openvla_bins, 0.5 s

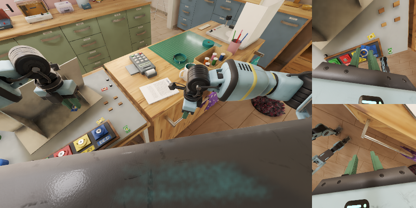R 139 39 560, 0 59 81, 27 -78 57, 38. L -342 6 493, 0 58 82, 100 -7 4, 23. Base. Head -9 54. Camera 599, 0 -59 -81

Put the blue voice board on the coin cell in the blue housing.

128 128 128 128 128 128 88 136 141 134 128 145 152 30 128 128 128 128 128
